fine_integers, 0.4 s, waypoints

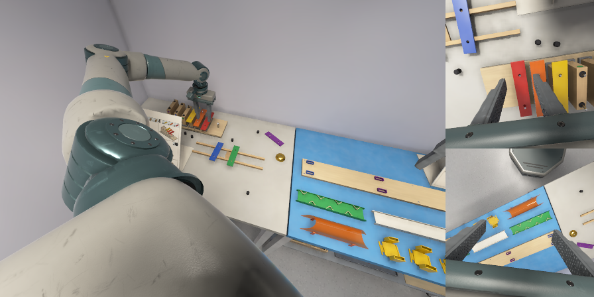R 511 -107 1268, 0 0 -100, 0 100 0, 128. L 469 676 892, 0 1 -100, -55 84 1, 52. Base. Head 51 52. Camera 102 61 1548, 38 47 -80, 78 -63 0
51076,-10711,126798,-8,-31395,11,12800,46916,67565,89200,-8944,30071,120,5178,0,0,0,8889,9158

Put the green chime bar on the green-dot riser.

51093,-10699,126789,-8,-31393,0,12800,47520,50505,86320,-8687,30239,43,5178,3,-9,3,8889,9158
